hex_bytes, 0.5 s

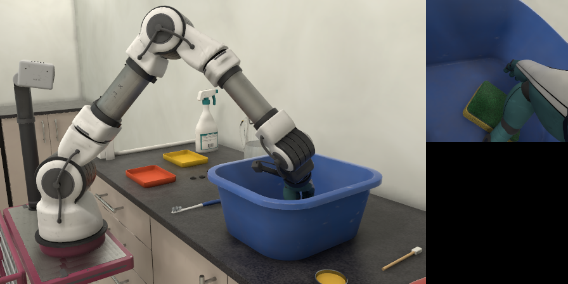R 195 420 933, 0 100 0, 39 0 92, 96, tips 15 -36 107, 21 130 107, 3 130 109, -13 128 106. Camera 445, 0 23 97, 100 2 0

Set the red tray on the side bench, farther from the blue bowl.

8CA85141A80080080000080586384680078A85D80879F84B80079E857
